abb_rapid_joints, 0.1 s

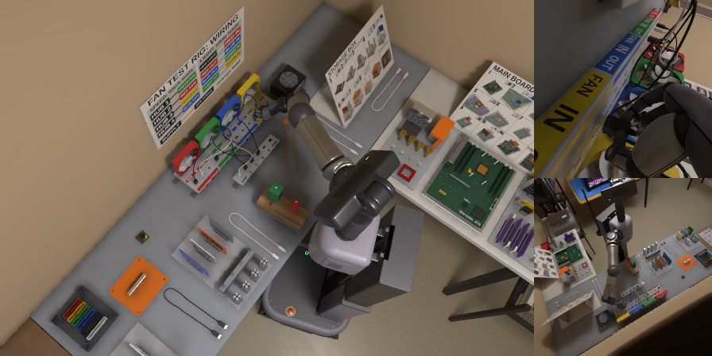R joints 90 42 -30 65 -67 83 -31, 464 -506 851, 79 -28 -54, 36 93 5, 3, tips 13 31 90, 15 55 93, 5 38 52, -9 36 47. Torso joints 825. Base. Camera 221 376 2443, 7 -36 -93, -95 -30 5
MoveAbsJ [90.0,42.0,-29.7,64.8,-67.0,82.8,-30.7], vmax, fine, tool0;
g_MoveTo 2.6;
Set_thumb [13.4,31.3,89.6];
Set_index [14.6,55.1,92.7];
Set_middle [5.3,37.9,52.2];
Set_ring [-8.5,36.1,47.2];
Set_torso [825.4];
Set_base [0.0,0.0,0.0];

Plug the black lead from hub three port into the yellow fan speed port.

MoveAbsJ [90.8,41.9,-30.1,65.7,-67.2,83.1,-31.0], vmax, fine, tool0;
g_MoveTo 0.0;
Set_thumb [20.8,59.1,64.0];
Set_index [23.8,21.0,61.4];
Set_middle [5.3,38.3,51.9];
Set_ring [-8.5,36.0,47.2];
Set_base [0.0,-0.1,0.0];
